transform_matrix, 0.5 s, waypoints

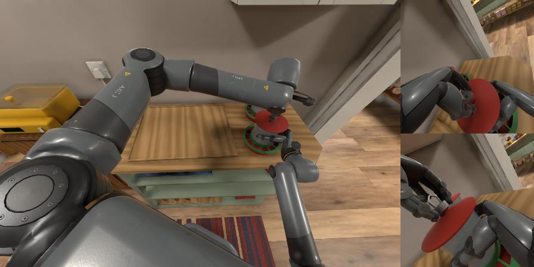R 625 -73 852, 46 85 -26, 88 -48 0, 96, tips 17 -14 121, 29 107 123, 6 101 125, -17 100 122. L 622 -68 941, -1 0 -100, -95 30 1, 33, tips 17 -22 124, 26 -71 124, 6 -72 124, -13 -41 62. Base. Head 25 49. Camera 120 33 1310, 59 27 -76, 42 -91 0
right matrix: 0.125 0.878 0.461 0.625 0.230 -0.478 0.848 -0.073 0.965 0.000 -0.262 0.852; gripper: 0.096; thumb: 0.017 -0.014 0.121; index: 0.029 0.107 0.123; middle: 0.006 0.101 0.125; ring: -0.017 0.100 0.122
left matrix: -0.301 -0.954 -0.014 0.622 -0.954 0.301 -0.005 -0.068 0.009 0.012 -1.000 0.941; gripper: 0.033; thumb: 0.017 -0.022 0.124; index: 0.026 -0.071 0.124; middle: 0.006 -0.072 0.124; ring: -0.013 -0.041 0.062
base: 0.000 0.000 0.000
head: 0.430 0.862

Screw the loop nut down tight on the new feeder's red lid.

right matrix: 0.126 0.878 0.461 0.625 0.230 -0.478 0.848 -0.073 0.965 -0.001 -0.262 0.849; gripper: 0.087; thumb: 0.013 -0.001 0.123; index: 0.029 0.088 0.128; middle: 0.007 0.095 0.125; ring: -0.017 0.095 0.123
left matrix: 0.667 -0.745 -0.010 0.626 -0.745 -0.667 -0.009 -0.069 0.000 0.014 -1.000 0.942; gripper: 0.024; thumb: 0.017 -0.027 0.124; index: 0.026 -0.068 0.124; middle: 0.006 -0.068 0.124; ring: -0.013 -0.040 0.066
